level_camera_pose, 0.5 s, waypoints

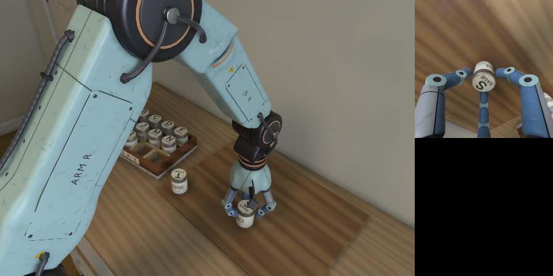R 103 607 498, 1 100 0, -84 1 55, 50, tips 0 -34 146, 29 16 146, -29 17 146. Base. Camera 678, 1 62 79, 100 -1 0
R526652375501600500416501555050t500500500i500500500m500500500 B500500500

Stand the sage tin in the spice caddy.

R526652375501600500416501555036t500507500i493497500m505497500
